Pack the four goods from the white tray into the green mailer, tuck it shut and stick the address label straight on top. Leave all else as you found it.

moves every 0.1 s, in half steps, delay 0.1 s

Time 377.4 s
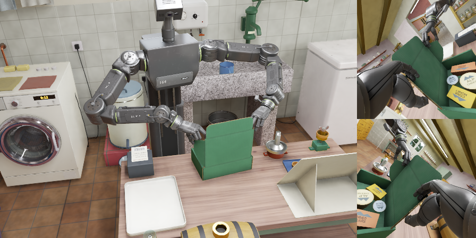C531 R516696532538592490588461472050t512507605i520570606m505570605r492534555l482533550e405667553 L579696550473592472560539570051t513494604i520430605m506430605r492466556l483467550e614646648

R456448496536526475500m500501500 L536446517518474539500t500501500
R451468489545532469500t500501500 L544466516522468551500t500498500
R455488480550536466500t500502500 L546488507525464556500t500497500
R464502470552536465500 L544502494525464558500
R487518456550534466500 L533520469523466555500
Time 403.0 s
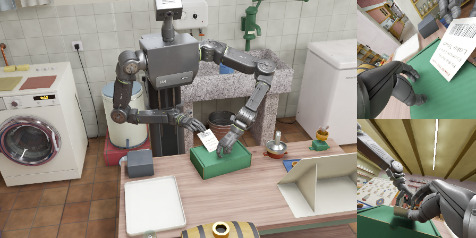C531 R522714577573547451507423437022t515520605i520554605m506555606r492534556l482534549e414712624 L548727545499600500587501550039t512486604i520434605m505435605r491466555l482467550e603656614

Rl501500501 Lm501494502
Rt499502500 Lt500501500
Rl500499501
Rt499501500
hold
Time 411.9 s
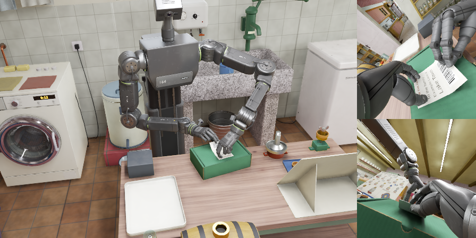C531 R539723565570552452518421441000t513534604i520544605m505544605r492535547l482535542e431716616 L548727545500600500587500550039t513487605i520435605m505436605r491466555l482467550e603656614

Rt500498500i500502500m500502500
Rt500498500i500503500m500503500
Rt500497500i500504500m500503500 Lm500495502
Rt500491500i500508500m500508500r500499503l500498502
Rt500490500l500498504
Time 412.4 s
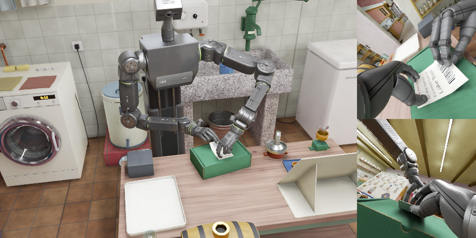C531 R539723565570552452518421441003t513532604i520547605m505547605r492535547l482535542e431716616 L548727545500600500587500550039t513487605i519435605m505436605r491466556l482467550e603656614

Rt500491499l500499503 Li500499501m500494503
Rt500494499i500502500m500502500r500500505l501500505 Lt500498500
R498498500t500496500m500501500 Li501499500
R498496500
R496494503t500501501r500500502 L500518502502500498500m500493502
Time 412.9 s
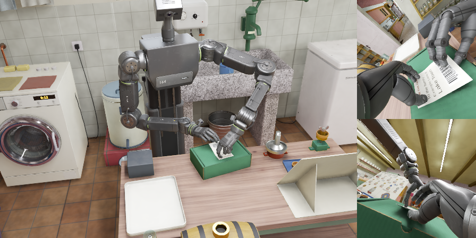C531 R540723565570552452518421441021t512520604i520554605m505554605r492534554l482533549e431716616 L548727545499600499587501550039t513487605i519434606m505435605r491466555l482467550e603656614

R497496505t500504500l500500501
R495496507t500504500 Li500501500
R494496511t500503500
R494498513
R493498516 Lm500492503
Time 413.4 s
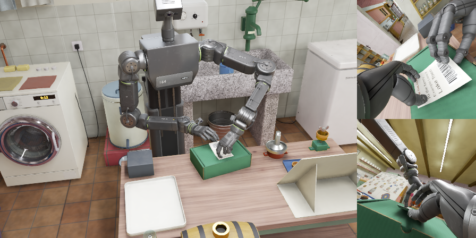C531 R539722566570552452518421441019t513523604i520554605m505555605r492534555l482533550e430716617 L548727545500600499587501550040t513487605i520433605m505435605r491466555l482467550e603656614

R494500513
R496500509 Li499502500
Lt500499499m500492502
hold
hold
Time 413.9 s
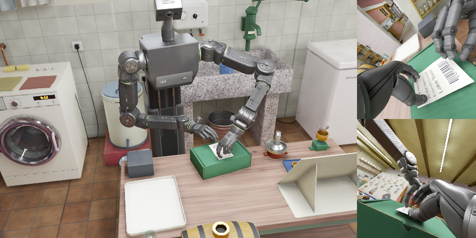C531 R538722569570552452518421441018t513524604i520554605m505555605r492534555l482533550e429715618 L548727545500600499587501550039t513487604i520434605m505435605r491466555l482467550e603656614

Lt500499500m500491503
hold
R499500496
Lm500490503
Lt500499501
R499502496
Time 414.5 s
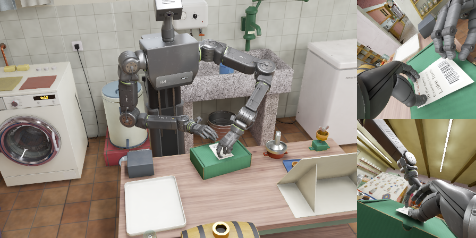C531 R538722569570552452518421441018t513524604i520554605m505555605r492534555l482533550e429715618 L548727545499600499587501550039t512487604i520434605m505435605r491466555l482467550e603656614

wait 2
R500500498 Lm500490502
Li501501499
R493496507 L498508502t500501500
R483490526 L498490502m500489503
R462480538 L491478518i500499501
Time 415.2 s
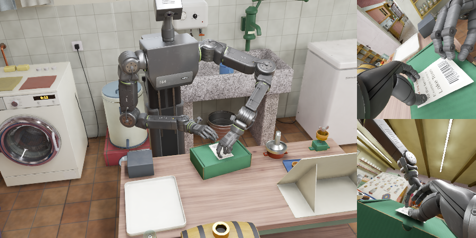C531 R538722569570552452518421441018t513524604i520554605m505555605r492534555l482533550e429715618 L548727545500600499587500550038t512486605i520436605m505434605r491466555l482467550e603656614

R437466543 L480474547
R416456539 L473484560m501500500e517480527
R404450533498500500500 L478506553m500507499
R410454521 L486524533m500508498
R425464512 L492532514m500507498
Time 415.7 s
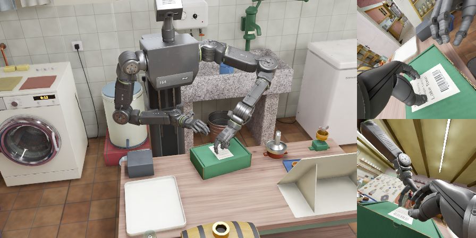C531 R526716576570553452519421441018t513524604i520554605m505555605r492534555l482533550e417713624 L545725552501600500587500550043t512487605i520435606m506428607r491466555l482467550e606653618

R449476508 L497528505
R471486506 L498518502
Li500499500
L501516504
hold
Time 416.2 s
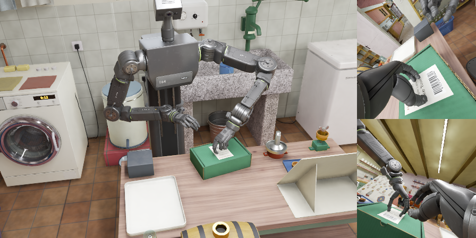C531 R516711578570552452519421442018t513524604i520554605m505555605r492534555l482533550e407709625 L544727554500600499587501550040t512487604i520435605m505434605r491466556l482467550e606655618

Li500498500
Lt501499500
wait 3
Li500497500m500501501
hold
hold
Rt500494500i500506500m500506500 L501498504m500501502
Rt500488500i500512500m500512500 L500482510
Rt500484500i500516500m500516500 L490474534i500500501
Rt500483500i500517500m500517500 L479476559i500501500m501501501
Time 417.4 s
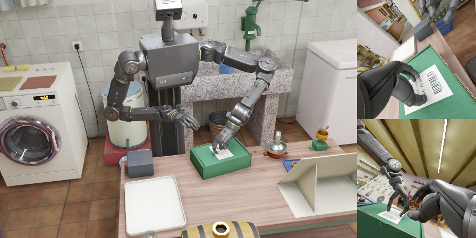C531 R516711578570552452519421442029t513518605i520560605m505560605r492534555l482533550e407709625 L544727554500600500587500550041t513487604i520433605m505434606r491466556l482467550e606654618

R499498504t500485500i500515500m500515500 L477494559i500502500m500500499
L482514544
L490528522
L496532509
L497524505e494506491
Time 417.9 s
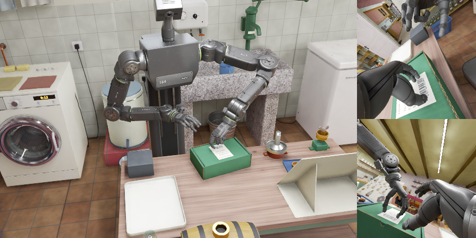C531 R516711578570552452519421442069t513499605i520580605m505581606r492534555l482533550e407709625 L541727563500600500587500550039t513487604i520434605m505435605r491466556l482467550e608654623

L499516504
Lm500498501
hold
Lm501498501
hold
Lm501497501
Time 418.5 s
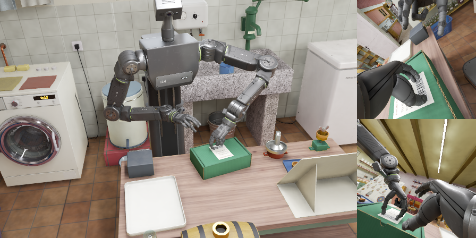C531 R516711578570552451519421442070t513498605i520580605m505581606r492534555l482533550e407709625 L541728563500600499587500550039t513487604i520435605m505435604r491466556l482467550e608654622

Lt500500501
L501512504m501497502
L501494504
L503470504t500501500i501499500
L518442509m501497502
L540418517i500501500m500499500
L565416528i499501500m499501499
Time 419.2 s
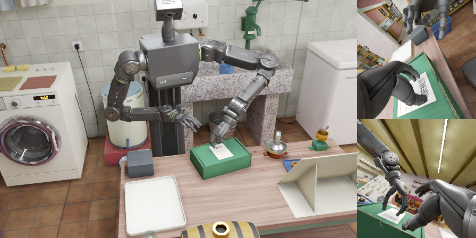C531 R517711577570552452519421441070t513498605i520580605m505581606r492534555l482533550e407709625 L544721564500600500587500550041t512487605i520434605m506432607r491466556l482467550e610650626

L582422533m499502499
L588432534
L588438534
L575450528
L558460524
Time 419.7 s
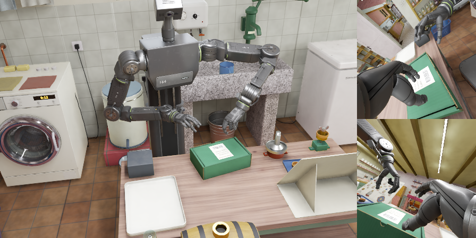C531 R517711578570552452519421442070t513498605i520580605m505581605r492534555l482533550e407709625 L559709569500600500587500550040t513487605i520435605m505434606r491466556l482467550e613645640

L536476516
hold
hold
hold
hold
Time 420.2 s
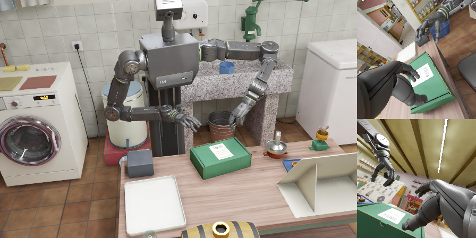C531 R517711578570552452519421442070t513498605i520580605m505581606r492534555l482533550e407709625 L565705571500600500587500550040t513487605i520435605m505434606r491466556l482467550e614643647

hold
hold
hold
hold
hold
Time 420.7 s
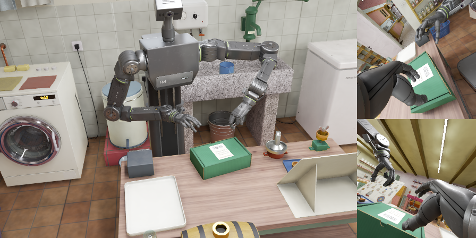C531 R517711578570552452519421442070t513498605i520580605m505581606r492534555l482533550e407709625 L565705571500600500587500550040t513487605i520435605m505434606r491466556l482467550e614643647

hold
hold
hold
hold
hold
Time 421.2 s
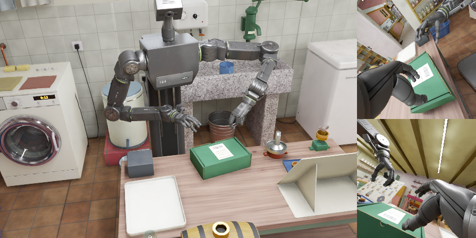C531 R517711578570552452519421442070t513498605i520580605m505581606r492534555l482533550e407709625 L565705571500600500587500550040t513487605i520435605m505434606r491466556l482467550e614643647

done
